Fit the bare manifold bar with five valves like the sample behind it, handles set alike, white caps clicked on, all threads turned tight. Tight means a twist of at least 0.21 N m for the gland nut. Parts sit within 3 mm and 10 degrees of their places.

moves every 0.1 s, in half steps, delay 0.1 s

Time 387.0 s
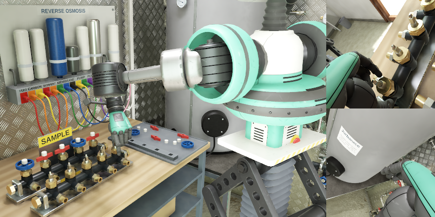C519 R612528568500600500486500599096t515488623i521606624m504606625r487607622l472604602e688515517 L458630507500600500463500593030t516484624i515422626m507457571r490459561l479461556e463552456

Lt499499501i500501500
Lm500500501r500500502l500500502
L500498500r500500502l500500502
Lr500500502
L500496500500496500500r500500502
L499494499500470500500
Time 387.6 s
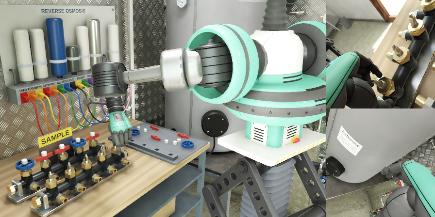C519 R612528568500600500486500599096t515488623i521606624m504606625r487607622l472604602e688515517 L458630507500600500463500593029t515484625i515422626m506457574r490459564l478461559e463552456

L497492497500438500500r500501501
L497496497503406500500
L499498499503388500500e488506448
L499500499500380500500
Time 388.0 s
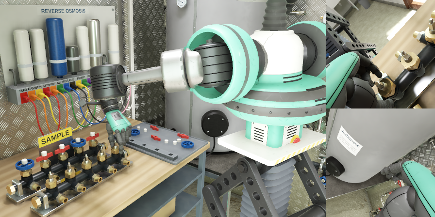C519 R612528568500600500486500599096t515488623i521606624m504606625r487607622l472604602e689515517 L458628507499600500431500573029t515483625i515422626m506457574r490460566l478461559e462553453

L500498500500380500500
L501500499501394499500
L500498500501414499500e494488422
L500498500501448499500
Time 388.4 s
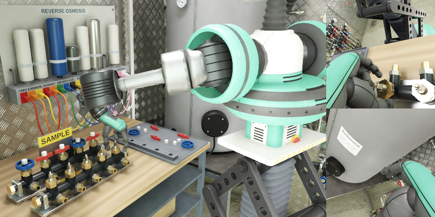C519 R612528568500600500486500599096t515488623i521606624m504606625r487607622l472604602e689515517 L458628507500600499400500500029t515483625i515422626m506457574r490460566l478461559e460553438

hold
L501500501
hold
Lt500496500i500504500
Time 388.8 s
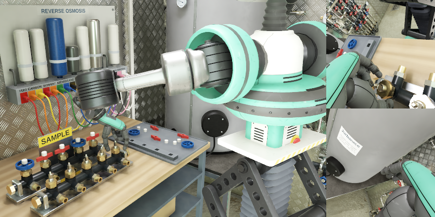C519 R612528568500600500486500599096t515488623i521606624m504606625r487607622l472604602e688515517 L458628507500600500403500477029t515483625i515422626m506457574r490460566l478461559e460552432

L499502501t500494500i500506500
L497502503501502501500i500506500
L497504503t500494500i500506500
Lt500494500i500506500
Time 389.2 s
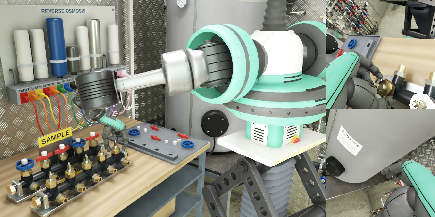C519 R612528568500600500486500599096t515488623i521606624m504606625r487607622l472604602e688515517 L458629507500600500402500478022t515479625i515427626m506457574r490460566l478461559e460552433

L500504500t499499500i500506500
L501504501t499500499i500507500
Li500504500
L500502500t501481496i502514496m500500499r500499499
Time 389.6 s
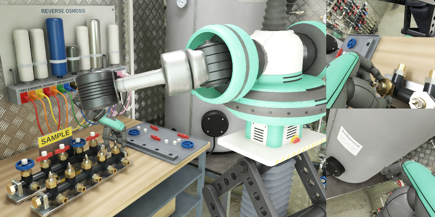C519 R612528568500600500486500599096t515488623i521606624m504606625r487607622l472604602e688515517 L458629507500600500402500478018t515478625i515433626m506457574r490460566l478461559e460553433

Lt503466489i505527489m500500497r500500497l501499498
Lt505457482i507536481
Lm500500497r500500497l501499497
Li504537480m500500497r500500497
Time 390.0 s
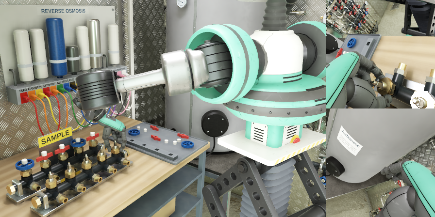C519 R612528568500600500486500599096t515488623i521606624m504606625r487607622l472604602e689515517 L457630508500600501402500478013t514474624i519435626m506457572r490460564l479460557e460553433

Lt510464485i505533484m500500497r500500497l500500498
Lt510469489i504528488m500500497r500500497l500500498
Lt512465486i506531486m500500497r500500497l500500498
L500500497499502499500t512462484i506534483m500500497l500499498
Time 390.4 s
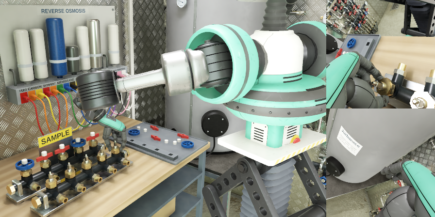C519 R612528568500600500486500599096t515488623i521606624m504606625r487607622l472604602e689515517 L458630508500600501402500479012t510473624i516436625m506456568r490460560l479460555e460553433

L501500496499514499500t512460482i506536481m500500497r500499498l500499498
L501500499500526500500i508535482l500499498
L501500499500534500500i507535482m500499498r500499498
L503500497500536500500r499499499
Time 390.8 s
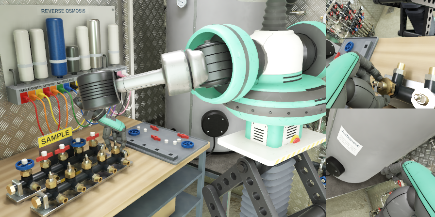C519 R612528568500600500486500599096t515488623i521606624m504606625r487607622l472604602e689515517 L457630508500600500401500487012t513473624i515436625m506456564r490459558l478459552e460553436

L501500496497536500500
L501500496497536500500
L503500494499536499500t504460482r500498499
L501500493500534500500
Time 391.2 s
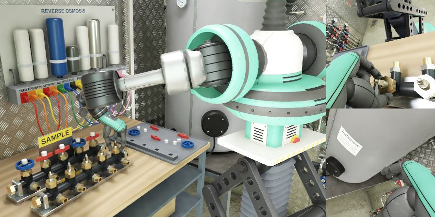C519 R612528568500600500486500599096t515488623i521606624m504606625r487607622l472604602e689515517 L458630509500600500401500512013t520473624i515436625m506455563r490459557l478458551e461554442

L501500493500522500500
L501500493497510500500t499461483
hold
hold
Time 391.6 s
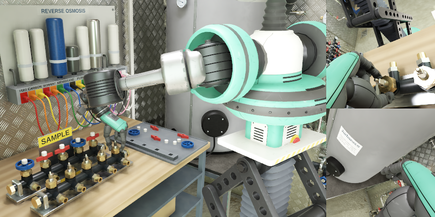C519 R612528568500600500486500599096t515488623i521606624m504606625r487607622l472604602e688515517 L458630509500600501404500527012t522473624i515436625m506455563r490457556l478458551e461555446

Lt498469489i505528488
Lt499489497i501510497
L500500492500502500500t500501500i500499500
Lt500501500i500499500
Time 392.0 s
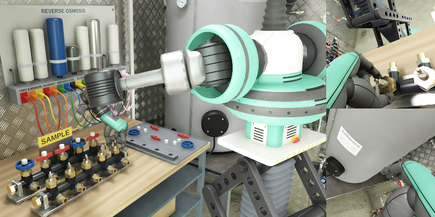C519 R612528568500600500486500599096t515488623i521606624m504606625r487607622l472604602e688515517 L458630509500600500404500527014t521474625i515436625m506455563r490457556l478458551e461555446

Lt500501500i500499500
Lt501501500i500499500
Lt500504500i500496500m500500502r500501501l500501501
Lt497509499i500489499m500502504r500501502l500502504
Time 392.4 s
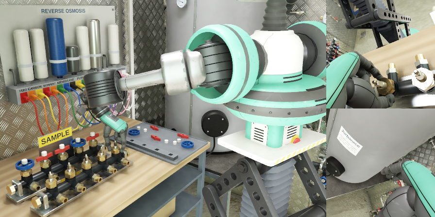C519 R612528568500600500486500599096t515488623i521606624m504606625r487607622l472604602e688515517 L458630508500600500404500528019t521477625i515432626m506455563r490457556l478458551e461555445

Lt496508499m500502507r500502506l500501503
Lt496504500m500501507r500501504l501501505
Lt497500500i500499500m500499506r500501506
Lm500499504r500501505l501501504
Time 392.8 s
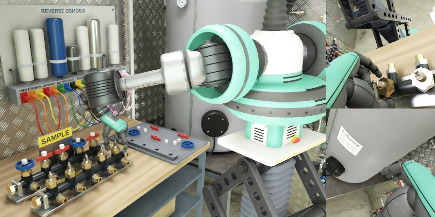C519 R612528568500600500486500599096t515488623i521606624m504606625r487607622l472604602e688515517 L458630508500600500404500528031t517485624i515422625m506457571r490459561l478460556e461555445

Lt499499500r500501503l500500502
L500498500r500500502l500500502
hold
L500496500
L500496500500496500500
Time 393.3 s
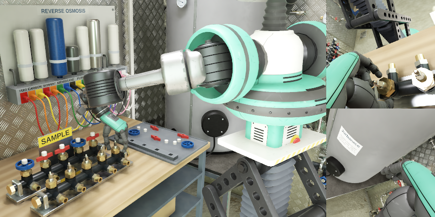C519 R612528568500600500486500599096t515488623i521606624m504606625r487607622l472604602e688515517 L458630508500600500404500528030t515484624i515423625m506457574r490460566l478461560e461554445

L500494497500474500500e493490482
L500492494500450500500
L499494496500438500500
L500498497501440499500
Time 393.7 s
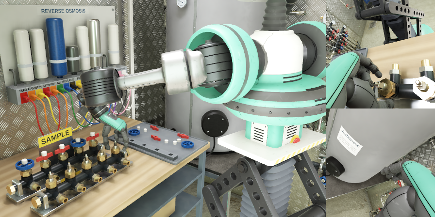C519 R612528568500600500486500599096t515488623i521606624m504606625r487607622l472604602e688515517 L458628507499600500400499506030t515484624i515423625m506457574r490460566l478461560e460553441

L501498499501460499500
L500498500
hold
L499500501500500500500
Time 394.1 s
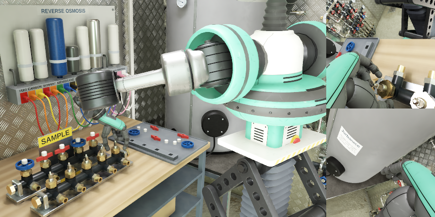C519 R612528568500600500486500599096t515488623i521606624m504606625r487607622l472604602e688515517 L458628507500600500402500482030t515484624i515423625m506457574r490460566l478461560e460553433

L500500500t499497500i500502500
L499502499500504500500t499495500i500504500
L499502499500506500500t500495500
L497502500t500496500i500504500
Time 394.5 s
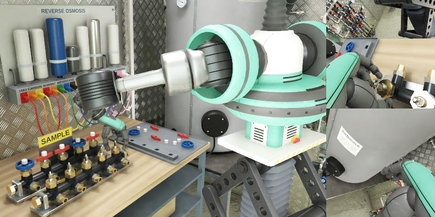C519 R612528568500600500486500599096t515488623i521606624m504606625r487607622l472604602e688515517 L458628507500600500401500484025t515481624i515425625m506457574r490460566l478461560e460553434

L497504500500502500500t500496500i500504500
L500504500t500496500
L501504499t500496500i500503500
L500502500t500501500i500504500
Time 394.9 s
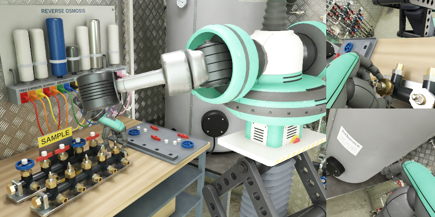C519 R612528568500600500486500599096t515488623i521606624m504606625r487607622l472604602e688515517 L457629507500600500401500485019t515477624i515429625m506457574r490460566l478461560e460553435

L500502500
Li500504501
Li500504500
Li500505500
Lt501485497i502513496m500500499r500500499l500500499
Lt503471491i505526489m500500497r500500497l501500497
Lt504461484i507536482
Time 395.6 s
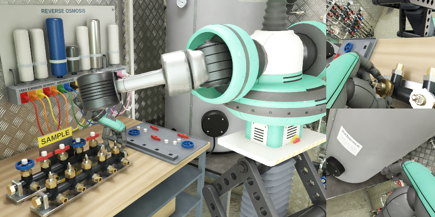C519 R612528568500600500486500599096t515488623i521606624m504606625r487607622l472604602e688515517 L458630507500600500401500485016t515477624i515434626m506457574r490460566l478461560e460553435

Lt504463485m500500497r500500497l501499497
L500498497500502500500m500500497r500500497
L500498500500514500500m500500497r500500497l500500498
L500500500500528500500m500500497r500500497l500500498
